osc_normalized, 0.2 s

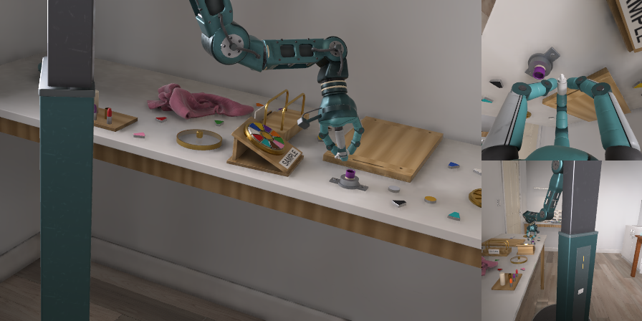R 532 32 69, 32 11 -94, 25 95 20, 17, tips 0 -16 152, 15 9 152, -14 8 152. Base. Camera -106 -1676 761, 20 90 -38, 98 -18 9

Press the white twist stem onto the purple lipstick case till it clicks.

[-0.125, -0.039, -0.045, -0.077, 0.143, 0.156, 0.97, 0.000, 0.000, 0.000, 0.000, 0.000, 0.000, 0.000, 0.000, 0.000, 0.000, 0.000, 0.000]
